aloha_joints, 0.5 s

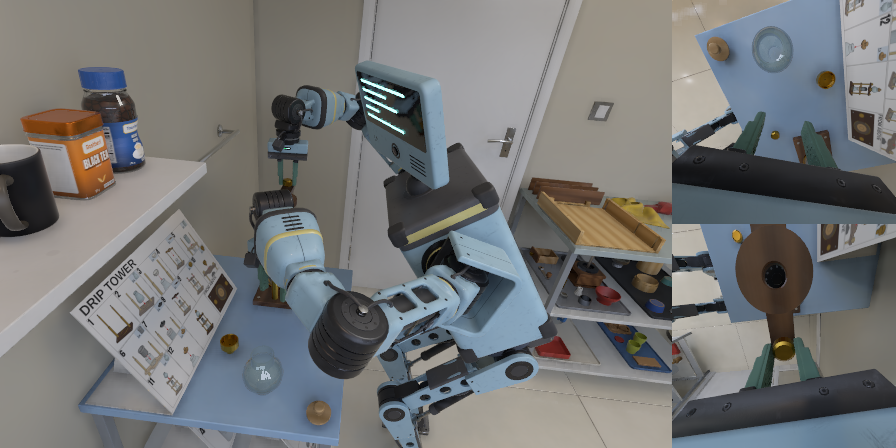R joints 169 24 -112 85 -51 93 138, 520 -126 325, 0 -1 -100, 99 11 0, 28. L joints 141 51 -86 111 105 -101 122, 477 241 211, 0 0 -100, 87 -49 0, 51. Torso joints 273. Base. Camera 324 891 754, 4 -88 -48, -99 -8 7
[2.459, 0.890, -1.510, 1.936, 1.835, -1.761, 2.136, 0.46, 2.952, 0.412, -1.950, 1.479, -0.889, 1.623, 2.408, 0.26, 0.273, 0.000, 0.000, 0.000]

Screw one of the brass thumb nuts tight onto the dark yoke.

[2.459, 0.891, -1.510, 1.936, 1.835, -1.761, 2.136, 0.46, 2.953, 0.412, -1.952, 1.479, -0.889, 1.622, 2.418, 0.19, 0.273, 0.000, 0.000, 0.000]
